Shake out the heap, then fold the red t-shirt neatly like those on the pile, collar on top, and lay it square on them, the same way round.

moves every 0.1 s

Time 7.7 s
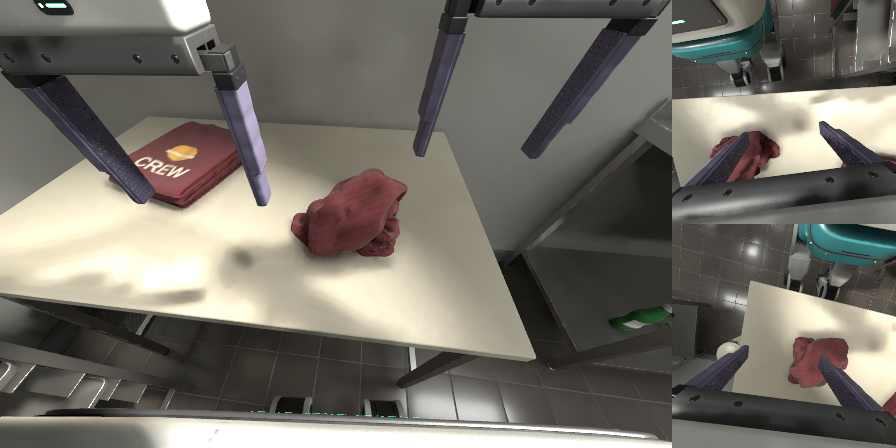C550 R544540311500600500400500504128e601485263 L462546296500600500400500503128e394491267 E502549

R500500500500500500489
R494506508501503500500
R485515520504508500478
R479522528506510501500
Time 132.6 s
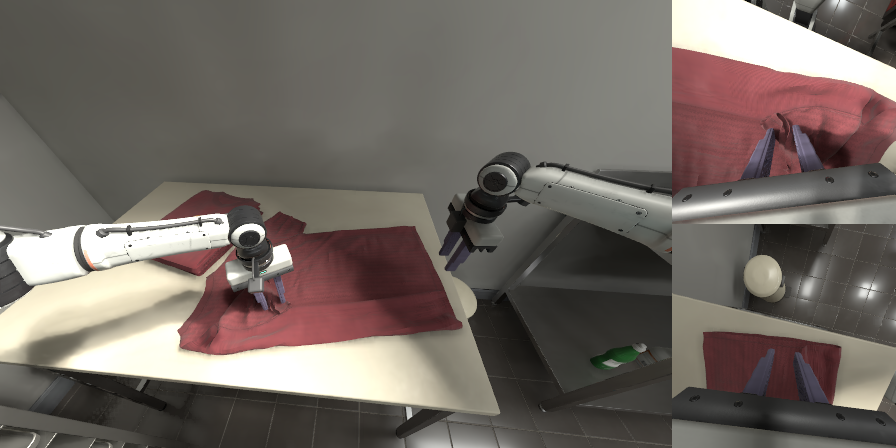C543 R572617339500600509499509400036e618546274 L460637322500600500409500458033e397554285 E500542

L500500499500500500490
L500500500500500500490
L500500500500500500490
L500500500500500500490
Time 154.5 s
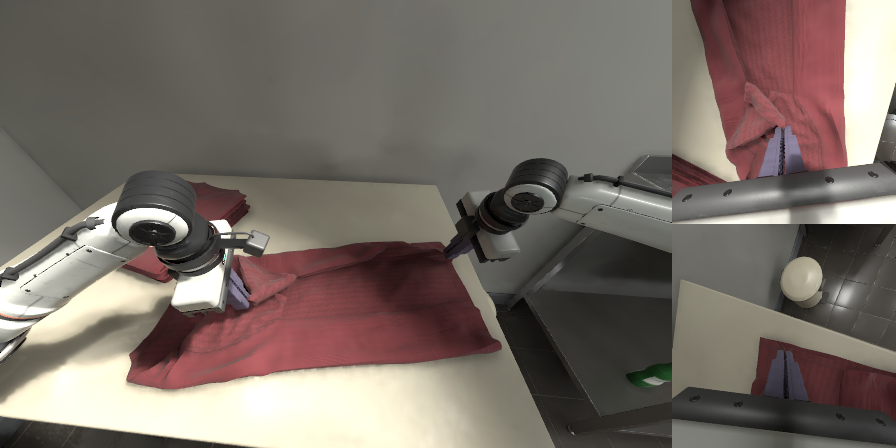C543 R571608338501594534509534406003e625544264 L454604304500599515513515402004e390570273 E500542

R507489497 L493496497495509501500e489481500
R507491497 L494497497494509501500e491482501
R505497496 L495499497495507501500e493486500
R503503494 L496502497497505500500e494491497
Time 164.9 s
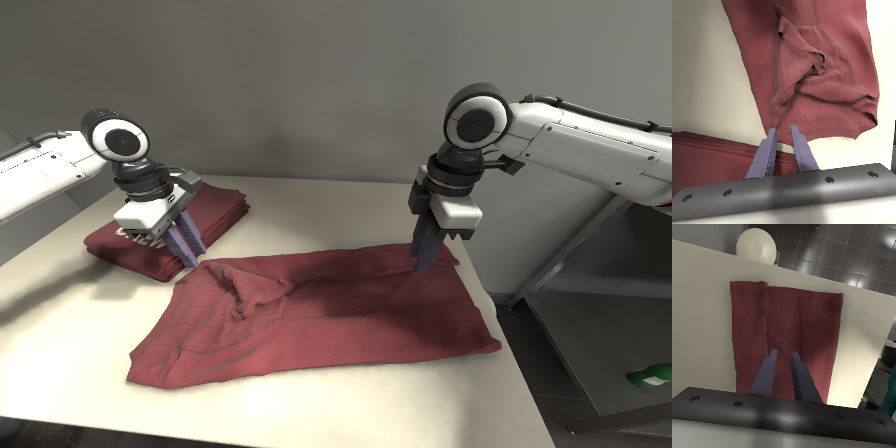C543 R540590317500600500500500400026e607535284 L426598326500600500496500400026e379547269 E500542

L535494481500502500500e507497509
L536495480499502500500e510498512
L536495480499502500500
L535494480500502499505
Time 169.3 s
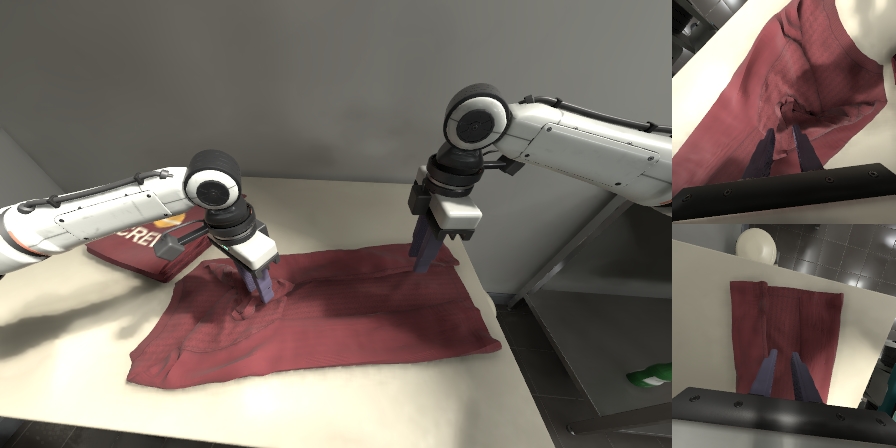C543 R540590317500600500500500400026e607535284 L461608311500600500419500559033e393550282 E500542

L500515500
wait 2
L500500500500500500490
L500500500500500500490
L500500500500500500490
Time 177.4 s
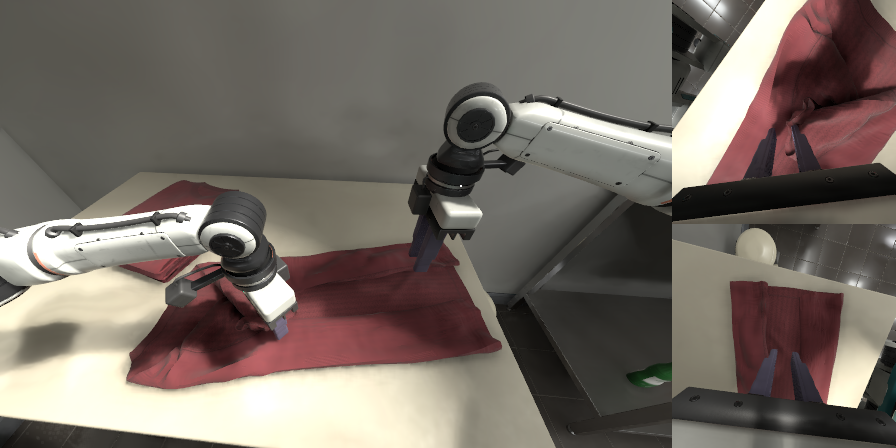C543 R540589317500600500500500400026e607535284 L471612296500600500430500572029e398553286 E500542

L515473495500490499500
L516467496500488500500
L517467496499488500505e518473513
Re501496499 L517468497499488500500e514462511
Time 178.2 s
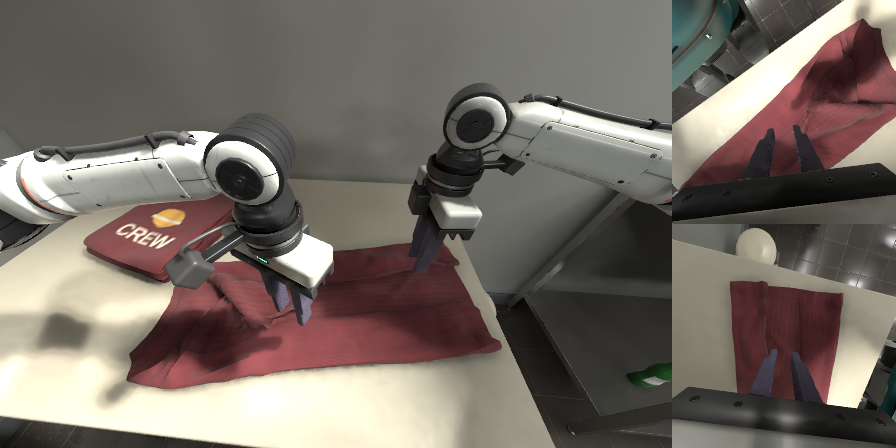C543 R540590317500600500500500400026e607534284 L483591292499600500413499550033e409536293 E500542

hold
hold
R500496500e499496501 L500496500e499496499
R500488500e499489501 L500489500e499489500
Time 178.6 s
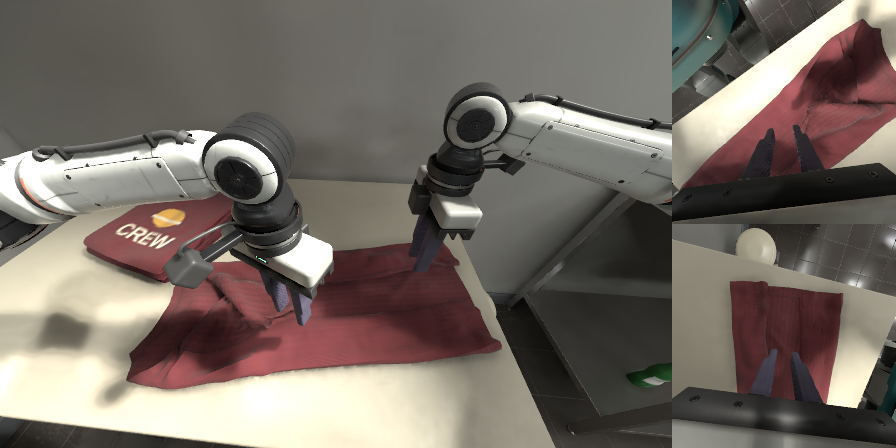C543 R540589317500600500500500400026e607534284 L483590292500600500413500550033e409536293 E500542

R500481500e499482501 L500481500e500482500
R500476500e500477500 L500476500e499477500
R500473500e499475500 L500473500e500475500
R500477500e499479500 L500477500e500479500
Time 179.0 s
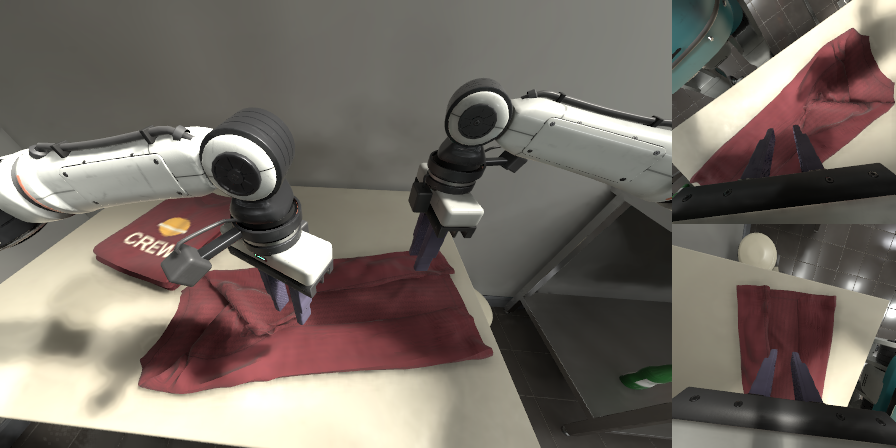C543 R540588317500600500500500400026e607533284 L483589292500600500413500550033e409535293 E500542

R500484500e499485501 L500484500e500485500
R500483500e500483501 L500483500e500483500
R500480500e500479500 L500480500e500479500
R500480500e500479500 L500480500e500480500
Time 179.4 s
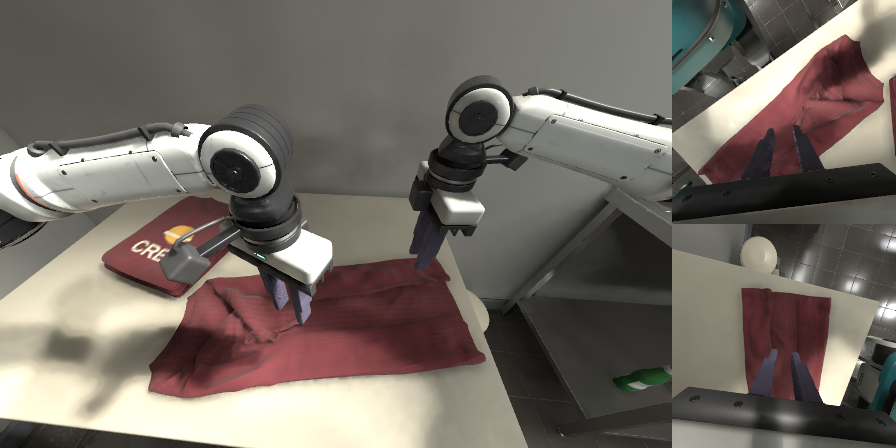C543 R540588317500600500500500400026e607534284 L483589292500600500413500550033e409535293 E500542

R500483500e500481500 L500483500e499482500
R500489500e500485500 L500489500e499485500
R500496500 L500496500
hold
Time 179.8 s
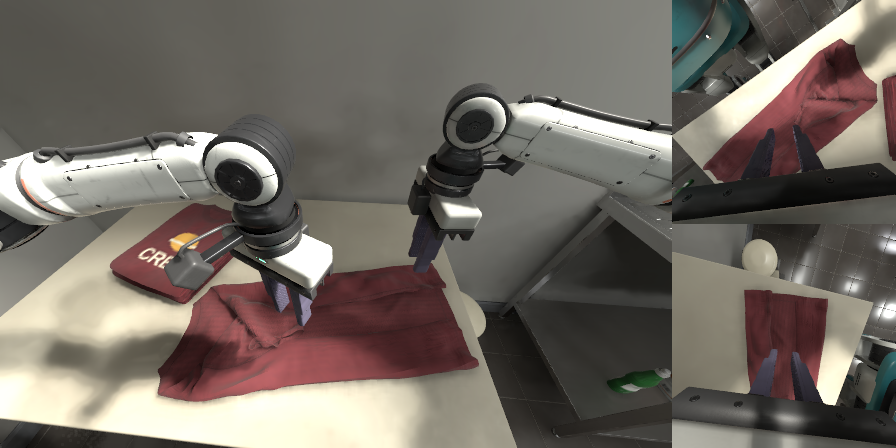C543 R540590317500600500500500400026e607535284 L483591292500600500413500550033e409536293 E500542

hold
hold
hold
B499500498
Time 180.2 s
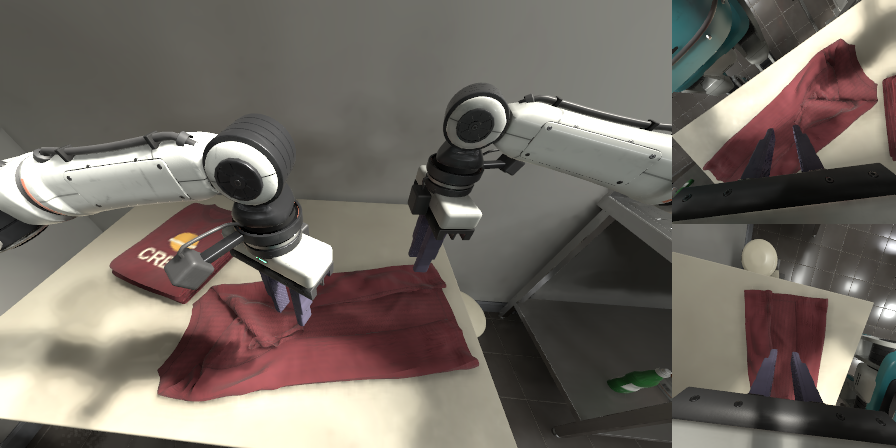C543 R540590317500600500500500400026e607535284 L483591292500600500413500550033e409536293 E500542

B499500491
B498500478
R501500500 B498500463
B497500451
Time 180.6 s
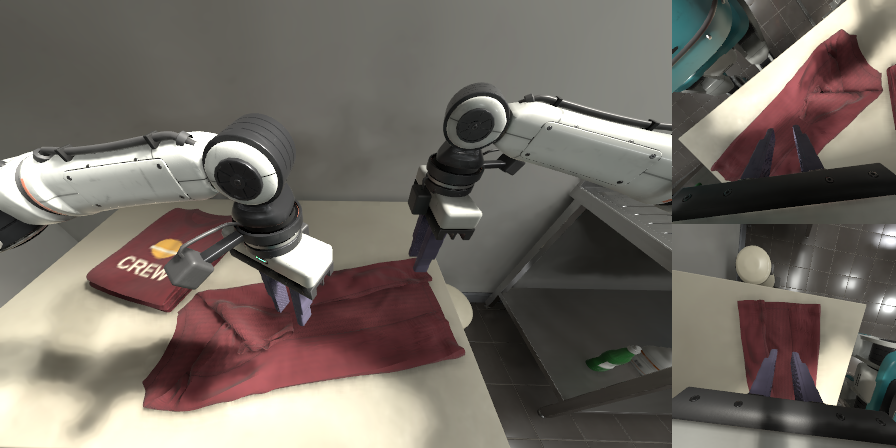C543 R541590317500600500500500400026e607534284 L483591292500600500413500550033e409536293 E500542

R501500499 L501500500 B496500441
R501500499 L501500500 B495500434
B495501429
B495501427
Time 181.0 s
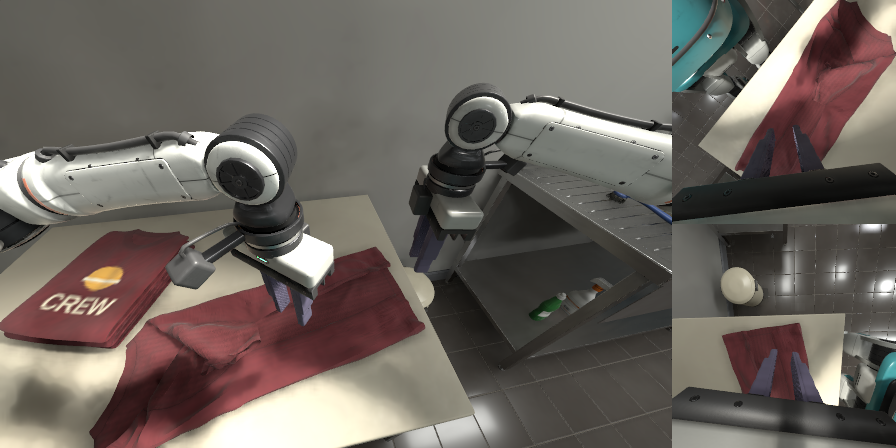C543 R541590317500600500500500400026e607535284 L483591292500600500413500550033e409536293 E500542

B495500428
B495500432
B495500438
B496500448
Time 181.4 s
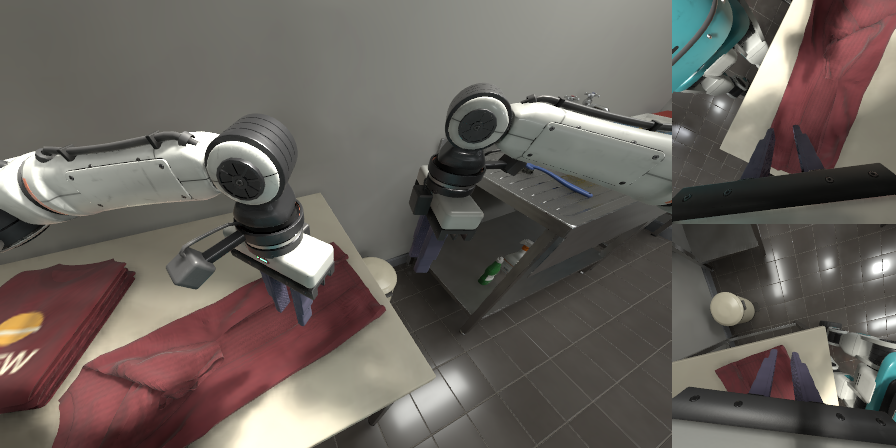C543 R541590317500600500500500400026e607535284 L483591292499600500413500550033e409536293 E500542

B497500459
B498500472
R499500500 B499500486
R498500500 L499500500
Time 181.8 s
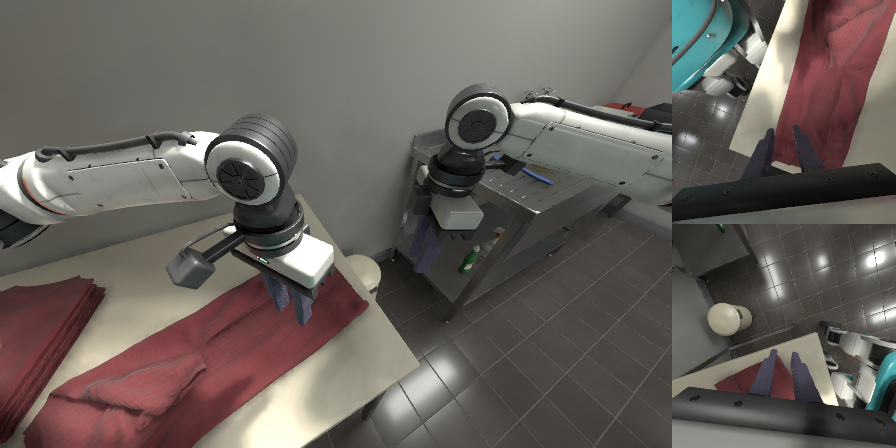C543 R541590317499600500500500400026e607535284 L483591292499600500413500550033e409536293 E500542

hold
hold
hold
R499501500500501500500 L500501503500499500500
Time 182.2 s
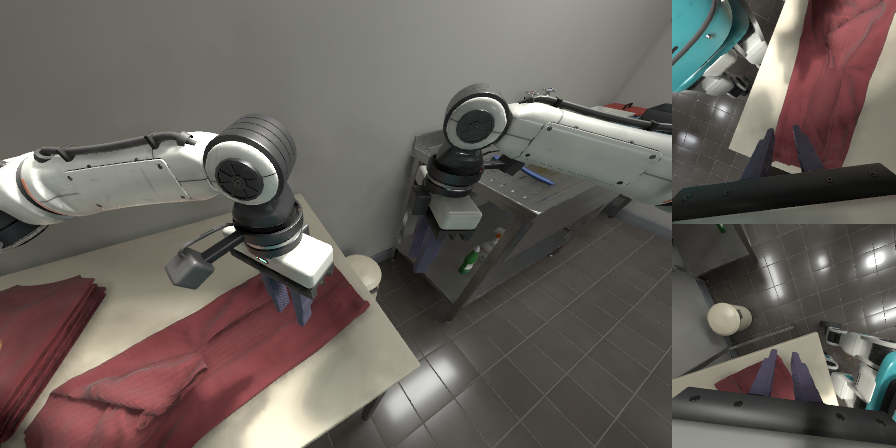C543 R540590317500600500500500400026e607535284 L483591292500600500413500550033e409536293 E500542

R494509502501506502500 L500509517502493500500
R489517503502512504503 L501517533504487500500
R487521504502514505500 L502520541506485500500
R487521505503514505500 L501520541506485500500
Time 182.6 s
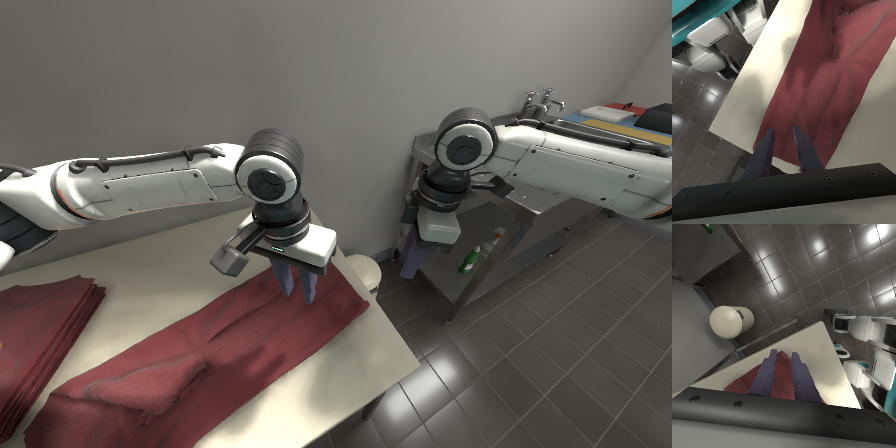C543 R536596318495600502485502401026e607538284 L483597304499600505407497536033e410539293 E500542

R487521504503514505500 L501520541506485500500
R487521504503514505500 L501520541506484500500
R487521504503514505500 L502520541506484500500
R486520504503514505503 L501520541506484500500
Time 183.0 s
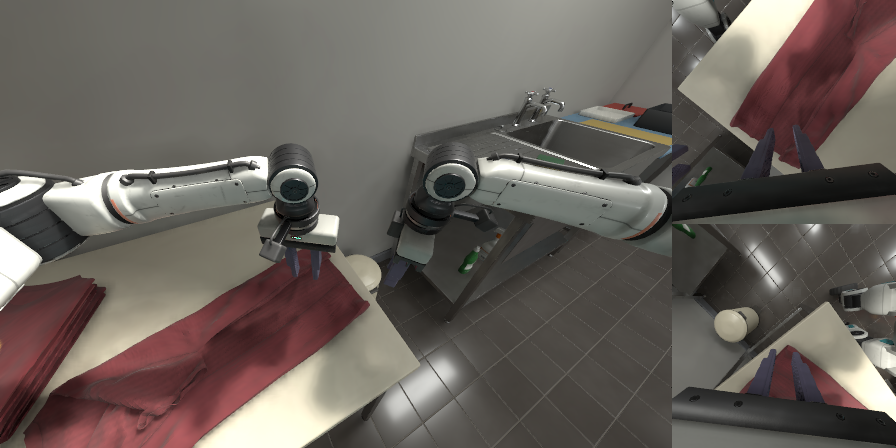C543 R531605320489599509464504407029e607544284 L484606322497599512401495512033e414543295 E500542

R486520505502514505500 L501520541507485500500e513506504
R487520505502515505500 L501520540507485500500e514505504
R488520505503515505500 L501519541506484500500e516506504
R488521504503514505500 L501520541506484500500
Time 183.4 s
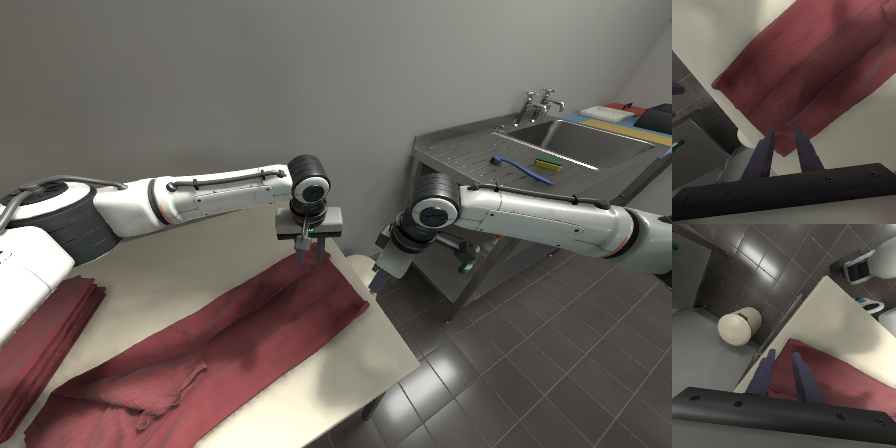C543 R525614322485598515443504418032e605549285 L484615340492598519401495488033e420546297 E500542

R487520504503514505500 L501520541507485500500
R487520505503514505503e494510502 L501520540507485500500
R487520505502514505500 L501519540506484499500
R488520505502514505504 L501519540506484499503
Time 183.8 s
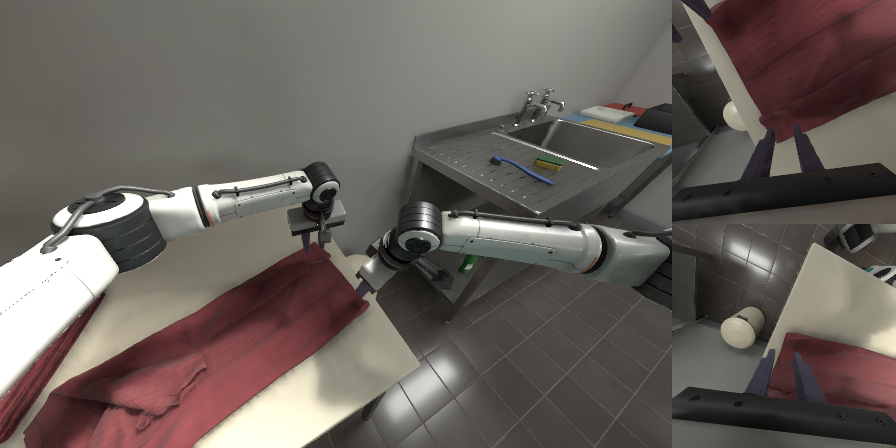C543 R519623324482596522427502432033e603554286 L484623358487596525407497464033e432551298 E500542

R488520504503514504500 L501520541507485500500
R488519504503513504500 L501519538506486500500
R493512503502508503500 L501511523504491500500
L501503508
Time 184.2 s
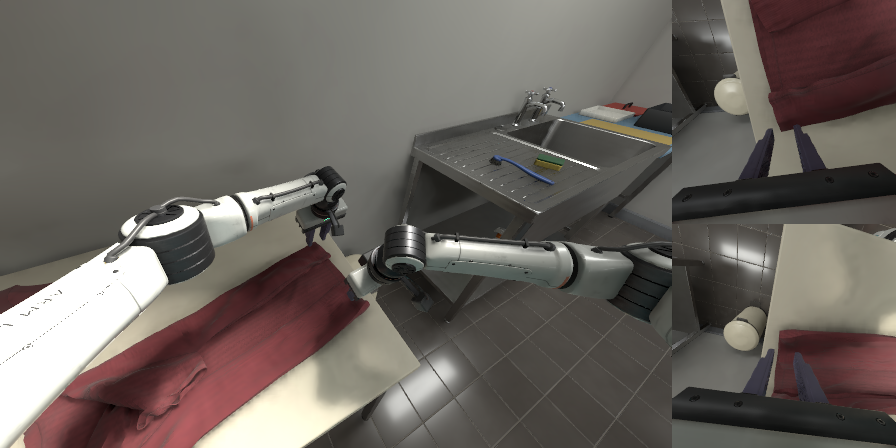C543 R515631326482594529416500446036e599561286 L484631372481594528416499446036e447555298 E500542

hold
R500499500500500500500
hold
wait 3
R500500501
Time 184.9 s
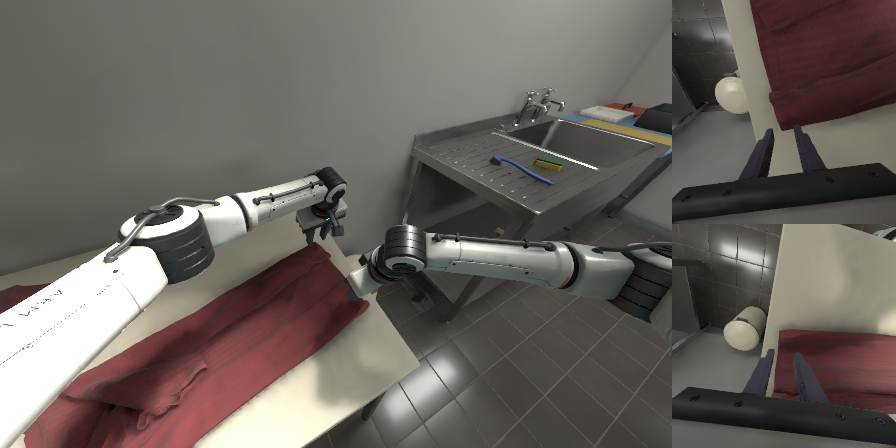C543 R515631326481594529416500446036e599561286 L484631372482594529415500447036e447555298 E500542

hold
hold
hold
R500509500 L501508499
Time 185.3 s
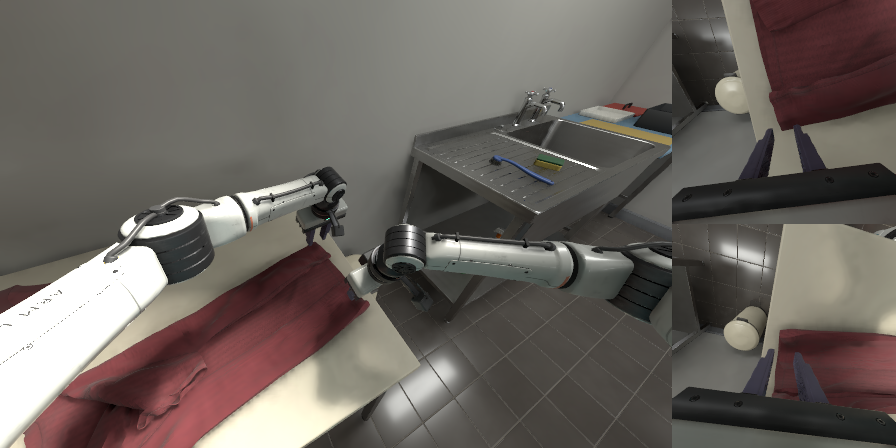C543 R515631326481594529416500446036e599561286 L484631372482594529415500447036e447555298 E500542

R500517500 L501517498
R501521499 L502522497
R500519499500500500492 L501519498500500500491
R499512499 L500511498
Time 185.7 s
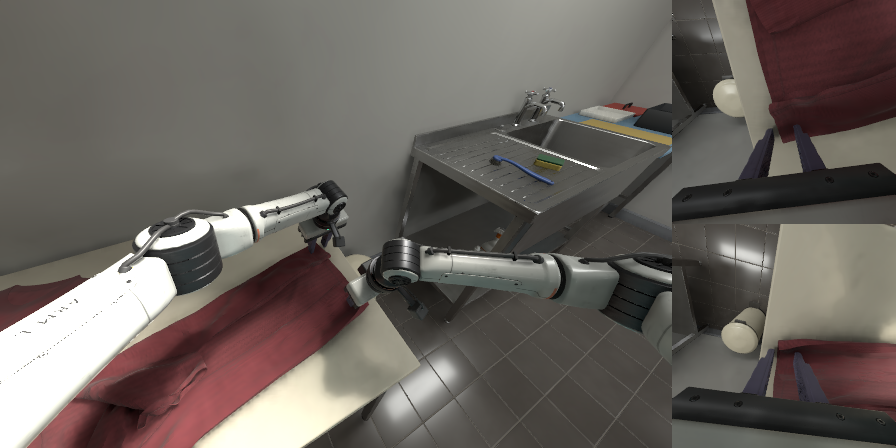C543 R515639326482594529416500446036e598565285 L485639371482594529415500447036e449559296 E500542

R499504499500500500485 L498504499500500500484
R498502498 L498503499
R498502498500500500477 L498503499500500500490
R499502499 L497503499500500500490e496497501
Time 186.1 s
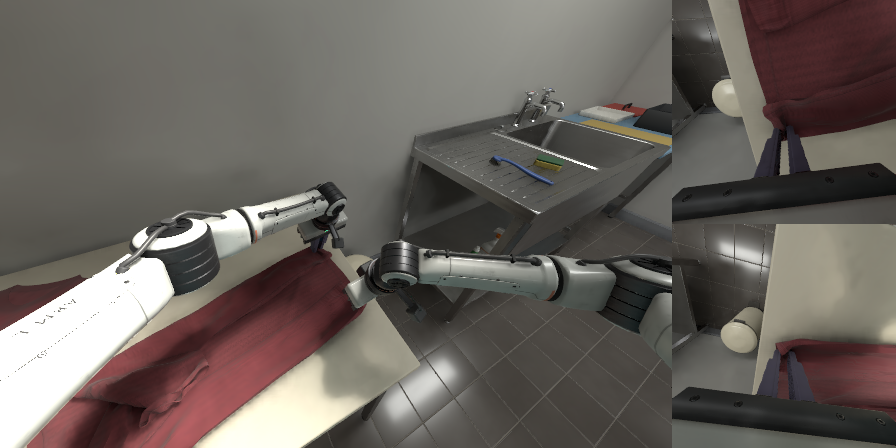C543 R514639326481594529416500446014e598565285 L484639371482594529415500447012e448560297 E500542

R499502499 L498503499
R499502499
hold
R499502499499500500493 L499503499500500500494
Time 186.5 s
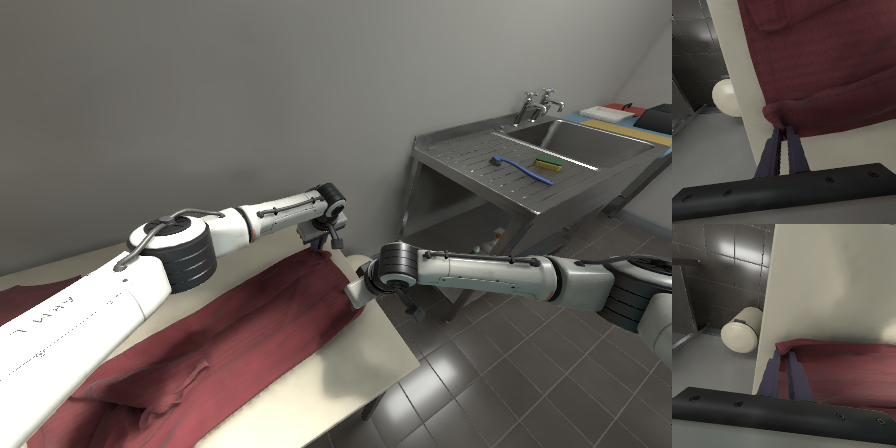C543 R514640325481594530416500447006e598566285 L484639371482594529415500447005e447559297 E500542

R500502499499500500493 L499503499500500500494
hold
R500502500
hold
R500502500500500499490
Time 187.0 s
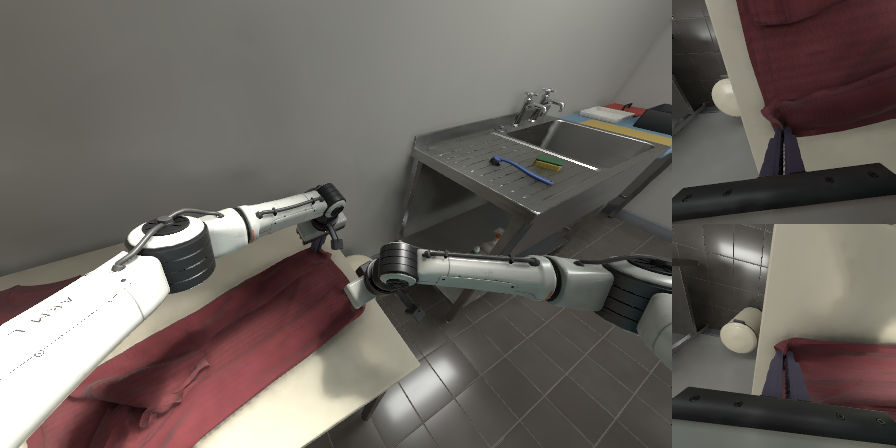C543 R514640325481594529415500447006e598566285 L484639371481594530415500447003e447559297 E500542

hold
hold
hold
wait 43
R496493497 L495494497
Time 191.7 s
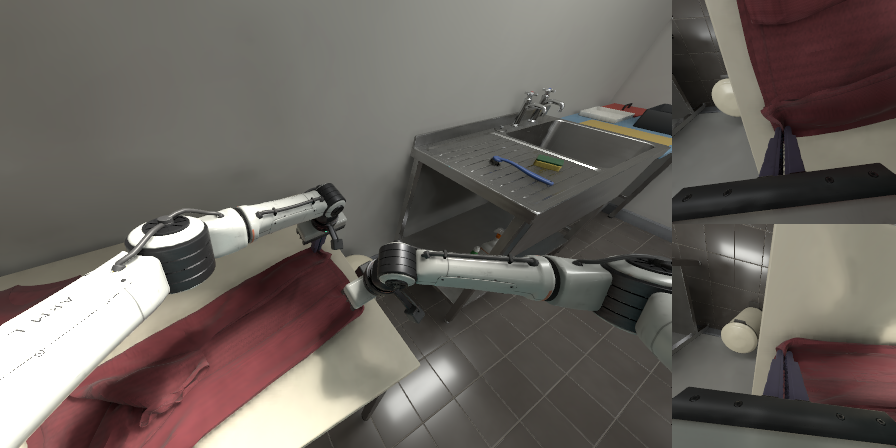C543 R513640326482594530415500447004e597566285 L484639371481594530415500447003e447559297 E500542

R492485494 L491486494
R489480493 L488481493
R490480493 L490480494
R494488496 L494487496
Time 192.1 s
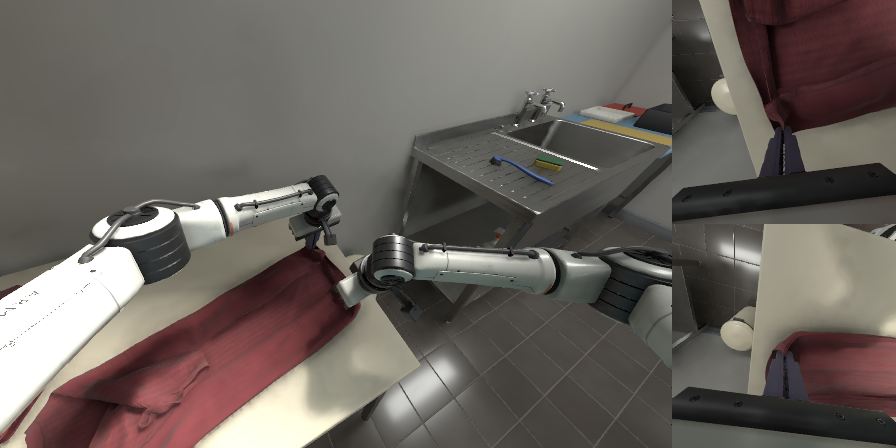C543 R510632322482594529415500447004e595563287 L480632368482594530415500447003e437555298 E500542

R498496499
hold
hold
hold
hold
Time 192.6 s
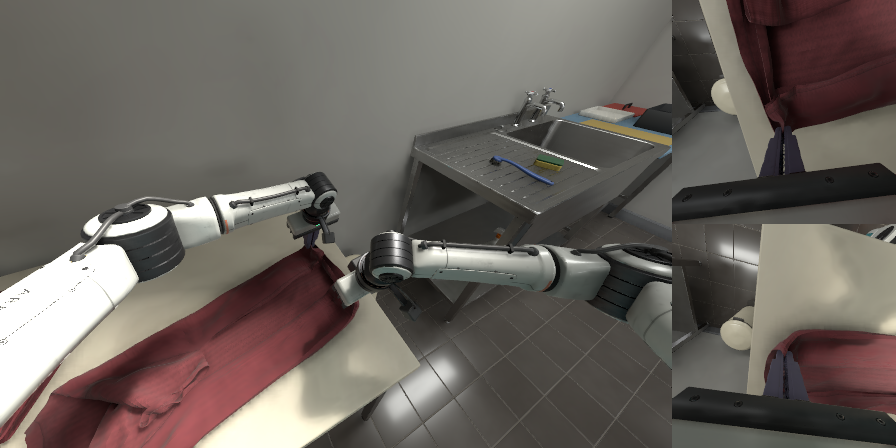C543 R509631322482594529415500447004e595563288 L479631367482594529415500447003e437555298 E500542

L499500501
hold
L500501501
hold
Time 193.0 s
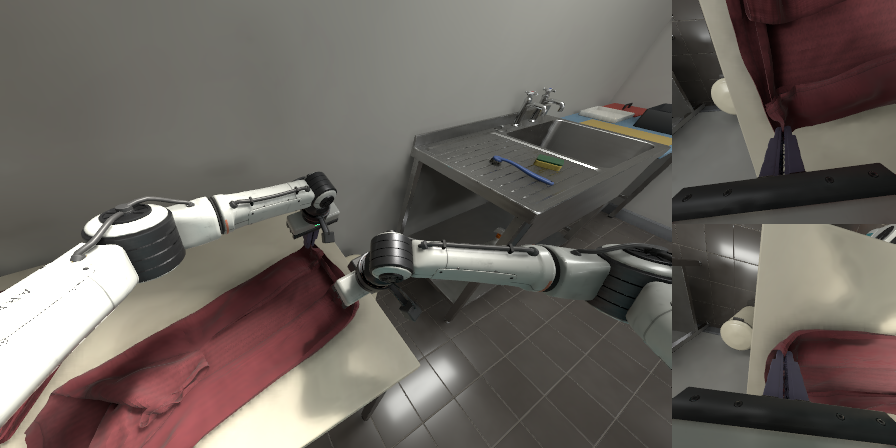C543 R509631322482594529415500447004e595563288 L479631368482594529415500447003e437555298 E500542

hold
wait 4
R494489493498500501500e497492504 L494488493
R488477487496499501500 L488476487500500499500
R485472484496499501500 L484471485501500498500
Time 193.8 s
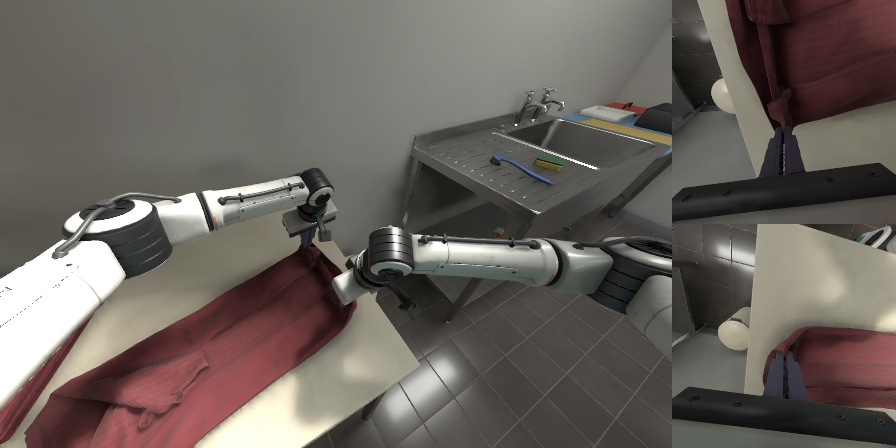C543 R506626319481594527416498446004e593560289 L477626365482594530415501447003e431552298 E500542

R485473484496499501500 L485473484
R485473485496499501500 L486473484500500499500e473486496
R485473485495500501500 L486473485500500499500e476484496
R484475485496500501500 L483475485
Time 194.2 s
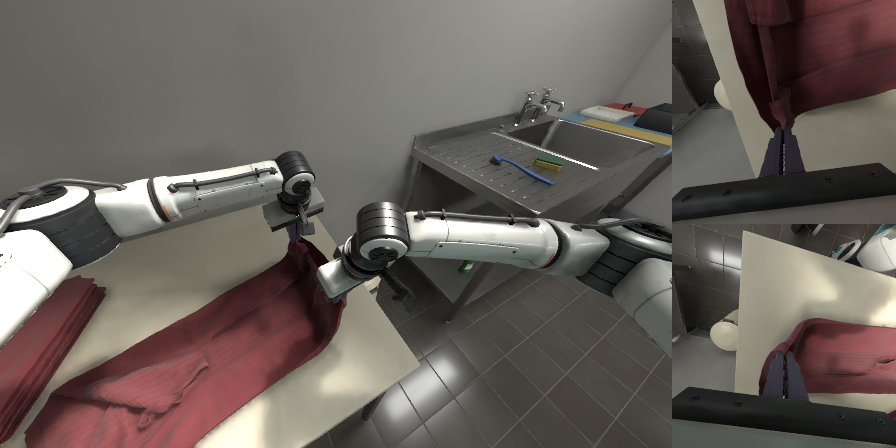C543 R500614313479596521416493446004e589555293 L470614358484594531415503447003e418546296 E500542

R482477485496499501500 L482478485500500499500
R482478485497499501500 L482478486
R482478485497500501500 L482478486500500499500
R481478485496499501500 L482478486
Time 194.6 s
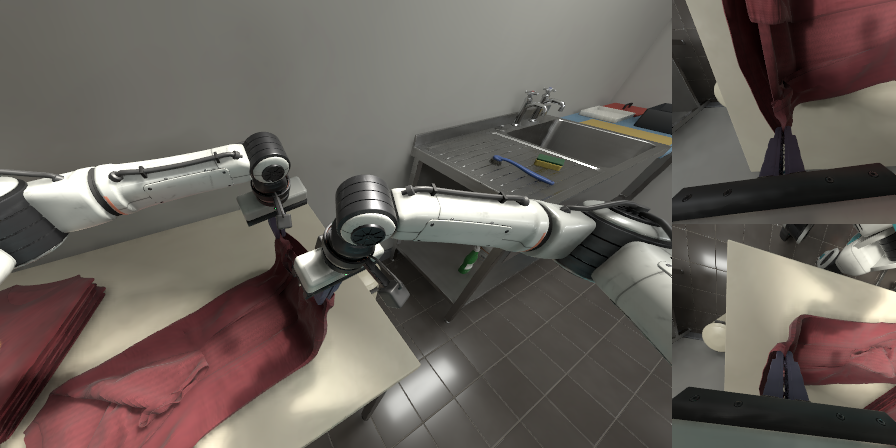C543 R493605307478596516417490446004e581551296 L463605353486594532415505448003e407542292 E500542

R481478486496499501500 L481479486500500500500
R482478486497500501500e482488505 L482479485500500500500
R482478485497500501500e483485505 L482478485501500499500
R479477483496499502500e478486504 L479476484
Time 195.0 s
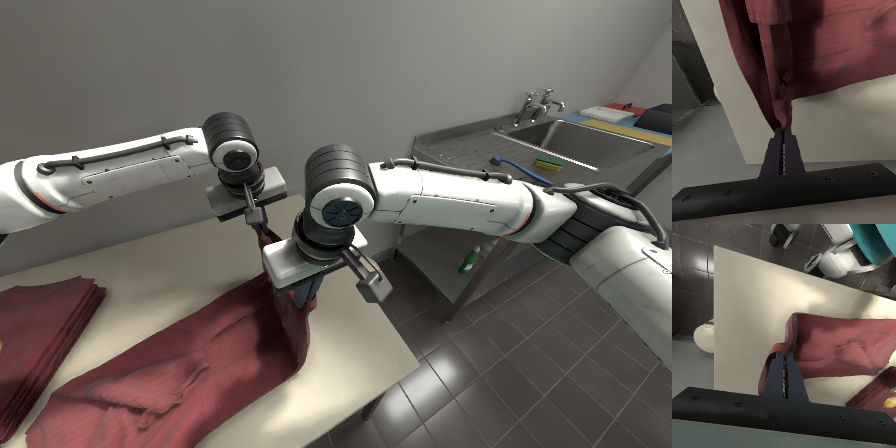C543 R484594300476597511417486446004e573546298 L454594345487593533415507448003e397538287 E500542

R476476481495499502500 L476476482500500499500
R475474481495499501500 L476474481
R475475481496499501500 L476475480500500499500
R476474481496499502500 L476474481501500499500
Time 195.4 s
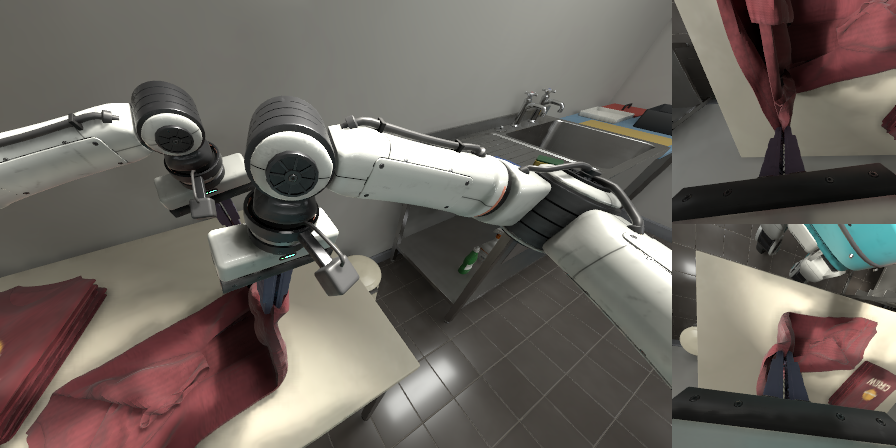C543 R473584291474597504418481446004e561541299 L444584337489593534415509448003e387535278 E500542

R476474480496499502500 L475475481501500499500
R476476481495500502500 L477476482
R477478482496500501500 L477478483500500499500
R478478483496499502500 L478478483
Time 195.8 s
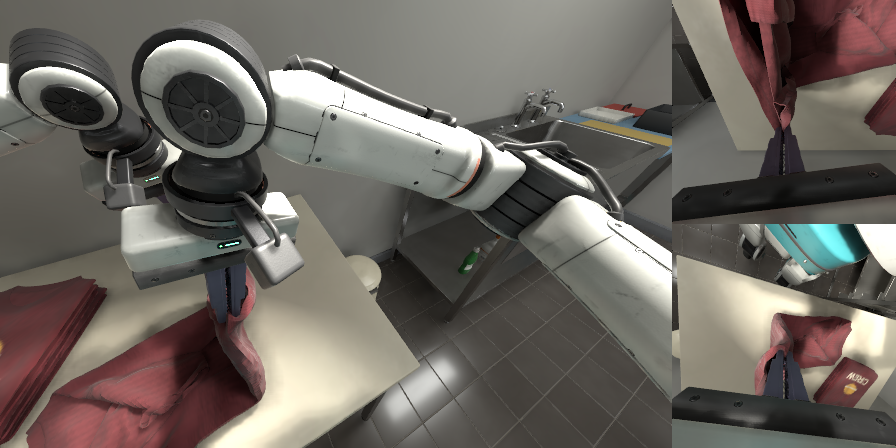C543 R463573283473596498419476447004e550536299 L433573329491593536415511449003e378532268 E500542

R477478482496499502500 L477478482500500499500
R477479482496499502500e477482493 L478479482501500499500
R479480483496500501500e484476492 L479481484e488495478
R487487490497500501500e492483495 L487487490
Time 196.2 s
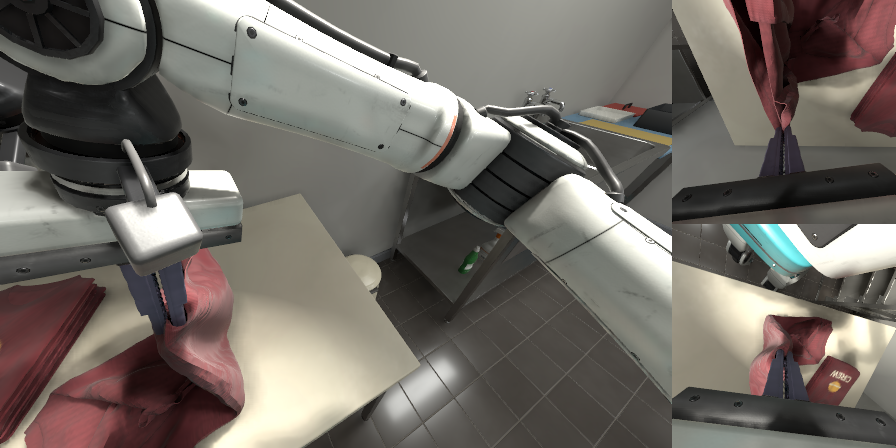C543 R454564276471595492420471447004e541527296 L425564322492593537415513449003e372530258 E500542

hold
hold
R501501500
hold
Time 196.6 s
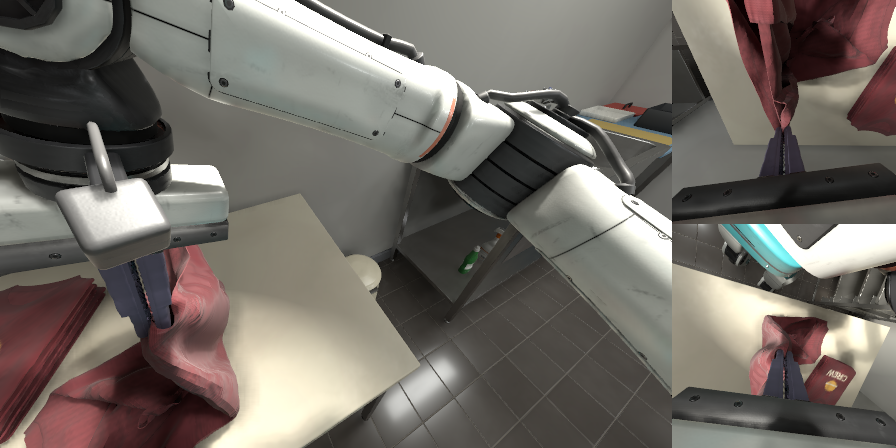C543 R452562274470595490420470448004e540526295 L423562320492593537415513449003e371529256 E500542

hold
hold
hold
hold
